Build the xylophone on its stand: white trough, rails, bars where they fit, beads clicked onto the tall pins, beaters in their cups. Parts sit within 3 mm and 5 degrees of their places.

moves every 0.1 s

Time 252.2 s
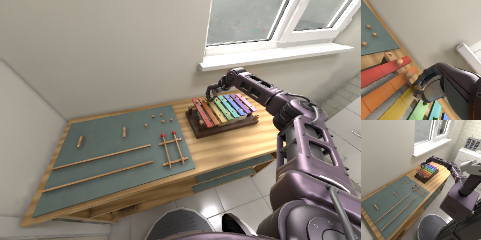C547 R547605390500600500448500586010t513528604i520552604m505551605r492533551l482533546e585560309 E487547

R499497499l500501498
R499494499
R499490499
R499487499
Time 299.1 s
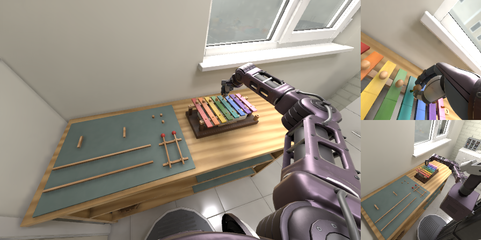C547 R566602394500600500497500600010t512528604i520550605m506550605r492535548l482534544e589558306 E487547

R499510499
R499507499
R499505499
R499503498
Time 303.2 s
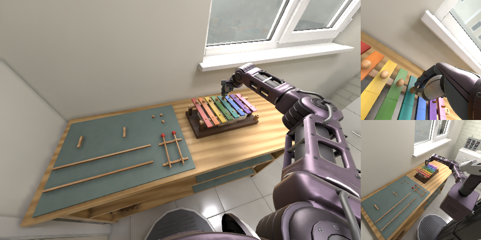C547 R566602394500600500497500600000t513535603i519545605m505546604r492534554l482533549e589557307 E487547

R499506499t500499501i500501501m500500501r500500501l500500501
R499507499i501502501
R499509498t500494502
R499510499t500495501i500501500
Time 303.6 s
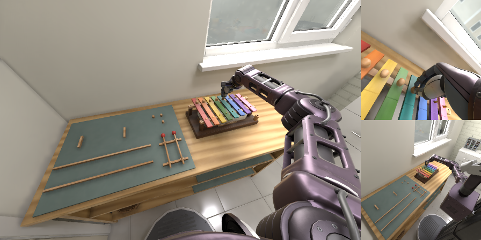C547 R566603394500600501497499600000t513533604i520546605m505545603r492534555l482533550e589558307 E487547

hold
R499509498499500500500m501504503
Rt500498501m501505504
hold
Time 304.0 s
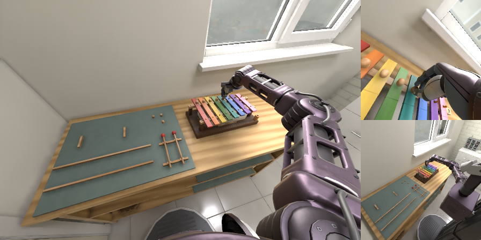C547 R567603395500600501497499600003t512530605i520547605m505544603r492534555l482533550e589558307 E487547

Rm501506505
R498506498t500490500i500510500m501516505
R498502498t500489499i500511499m500519504
R498499499t500492499i500508500m500520505
R498497500t500499499i500502500m500513502
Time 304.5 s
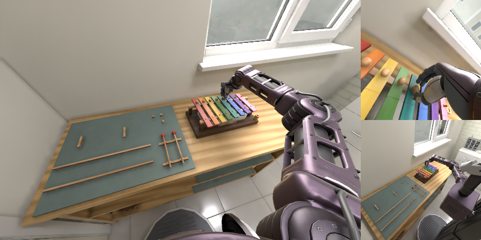C547 R566603394500600500497500600025t512521605i520556605m505561607r492534555l482533550e589558307 E487547

R499497499m500497499
R499502498t500502500m500493498
R500506498m500493498
R499507499
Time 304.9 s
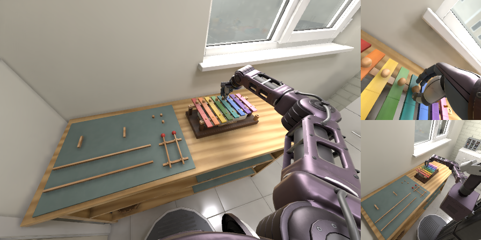C547 R566604394500600500497500600022t512522604i520556605m505557606r492534555l482533550e589558307 E487547

R499505499
hold
hold
hold
Rt500504500i500495500m500496500
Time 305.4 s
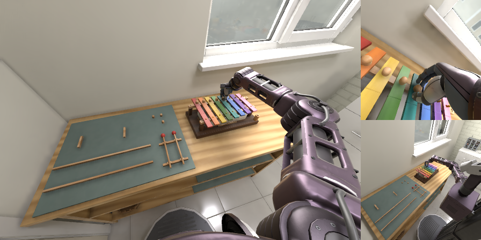C547 R566605394500600500497500600021t512523604i520556605m505556605r492534555l482533550e589559306 E487547

hold
Rt500504500i500495500m500495500
Ri500499500m500498500
Rt500503499i500498499m500499499l500500499
Rt501508497i499496498m500497498r500500498l500500498
Rt501510497i499495498m500495498
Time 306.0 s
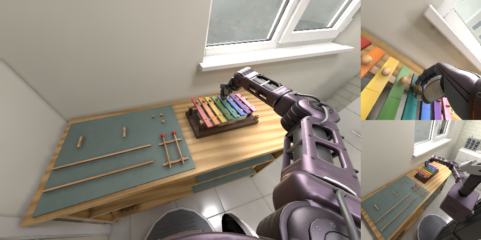C547 R566605394500600500497500600010t513528604i520551605m506552604r492534554l482533549e589559306 E487547

Rr500500497l501500498
Ri499495499l501500498
Rt501509497r500500498
Rm499495498r500500498l500500498
Rr500500498l500500498
R499498499
R500496499r500500498l500501498
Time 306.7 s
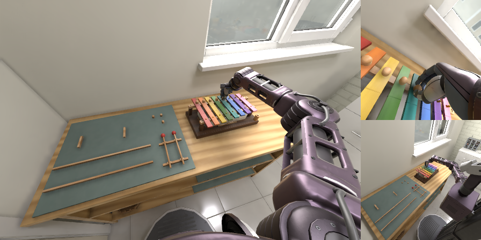C547 R566605394500600500497500600009t513529604i519550605m505551605r492534550l482533545e589559306 E487547

R500495499
hold
Ri499494498r500501499l500501499
hold
hold
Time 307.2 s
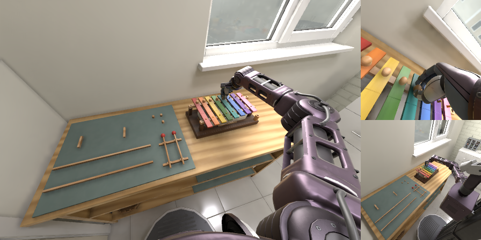C547 R566605394500600500497500600009t513528604i519550605m505551605r492535548l482535543e589558306 E487547

Rr499501499
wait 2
R499500499t500505499i500497499m500498499
R499501499t500501500i500499500m500499500r501500500
R499501498t500498500i500502500m500502500
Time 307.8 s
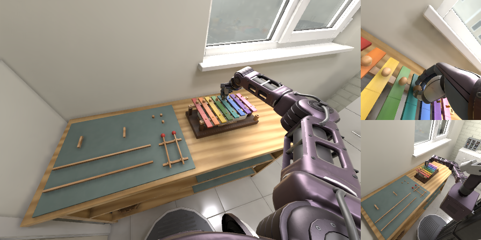C547 R566605394500600500497500600011t512527604i520550605m505551605r492535548l482535543e588558306 E487547

R499498498t500496500i500505500m500504500
R499492498t500494500i500508500m500507500r500500501l500500501
R496485499m500507500r500498503l500499503
R485481498500498500500t500496500m500504500r499499505
